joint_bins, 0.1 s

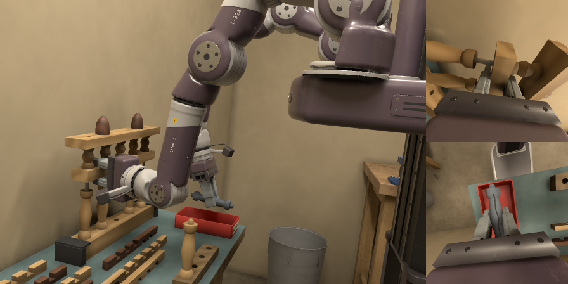R joints -2 61 38 71 2 29 0, 356 -178 83, -34 0 -94, 0 100 0, 27. L joints -9 70 72 28 -6 -80 -87, 579 85 190, 97 -26 1, 0 3 100, 28. Torso joints 917. Base. Camera 97 793 382, 27 -95 -13, -96 -28 9

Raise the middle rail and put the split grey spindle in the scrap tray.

127 136 126 122 128 128 128 0 128 128 128 128 128 128 128 0 128 128 128 128
